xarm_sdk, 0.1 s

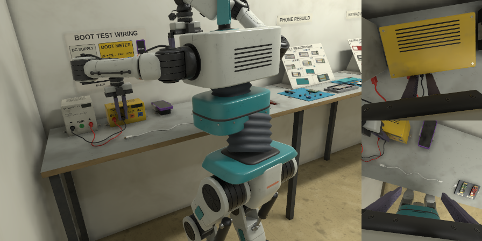R 305 9 299, 0 0 -100, 0 -100 0, 128. L 532 272 49, 2 -1 -100, -14 -99 1, 22. Base. Camera -615 603 424, 81 -47 -34, -52 -85 -8
right.set_servo_cartesian([304.8, 9.0, 298.9, -180.0, 0.0, 0.0])
right.set_gripper_position(850)
left.set_servo_cartesian([531.8, 271.9, 49.0, 179.6, -0.9, -8.1])
left.set_gripper_position(144)
base.move(0.0, 0.0, 0.0)

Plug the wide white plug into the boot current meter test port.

left.set_servo_cartesian([527.2, 273.1, 62.5, 179.6, -0.9, -7.8])
base.move(0.3, 0.0, 0.0)
